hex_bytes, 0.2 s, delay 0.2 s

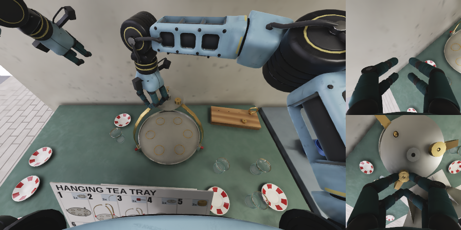R -70 334 315, 0 100 0, 77 0 -63, 16, tips 18 -15 129, 19 17 131, -19 6 127, -19 -4 127. L -326 225 450, 0 77 64, 71 45 -54, 21, tips 19 18 131, 19 -18 131, -19 -18 131, -19 18 131. Base. Head 0 52. Camera 634, 0 79 61, 100 0 0

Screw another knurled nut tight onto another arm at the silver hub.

800800800800800800D6B7FF74B8408009288748008DB867800724868800800800800800800D0A800800800800800800800800800800800800800800800800800
